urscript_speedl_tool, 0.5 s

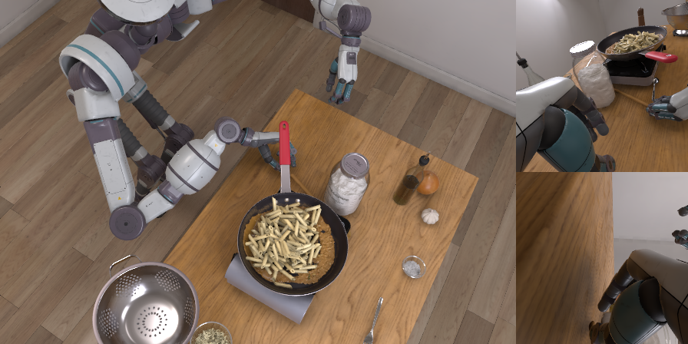R 158 1453 896, 56 53 -63, 78 -9 62, 10, tips 21 37 153, 23 80 155, 9 55 92. L 301 1290 1089, -24 96 -11, -21 6 97, 31, tips 21 -32 153, 30 -83 154, 6 -84 154. Camera 1479, 3 86 51, 100 -4 0

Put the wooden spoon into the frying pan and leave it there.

speedl(in_tool([-0.024, -0.005, 0.026, 0.00, 0.00, 0.00]), a=5) # right
rq_move(229) # right
set_thumb([0.000, 0.000, 0.000]) # right
set_index([0.000, 0.000, 0.000]) # right
set_middle([0.000, 0.001, 0.000]) # right
speedl(in_tool([0.000, 0.000, 0.000, 0.00, 0.00, 0.00]), a=5) # left
rq_move(189) # left
set_thumb([0.000, 0.000, 0.000]) # left
set_index([0.000, 0.000, 0.000]) # left
set_middle([0.000, 0.000, 0.000]) # left
